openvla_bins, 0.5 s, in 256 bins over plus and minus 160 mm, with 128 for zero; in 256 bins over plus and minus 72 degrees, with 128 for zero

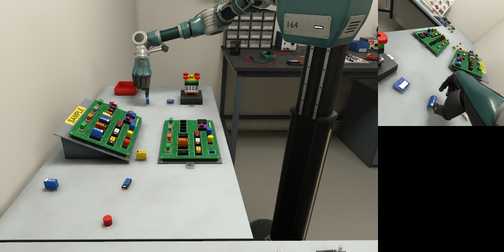R -180 -144 1214, -1 91 42, 12 42 -90, 18, tips 15 24 124, 15 70 125, 6 44 74, -10 40 66, -21 39 60. Base. Camera 456, 1 -90 -44

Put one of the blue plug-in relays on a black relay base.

127 132 133 127 126 127 54 128 126 128 128 129 128 128 128 128 128 128 128 128 128 128 128 128 128
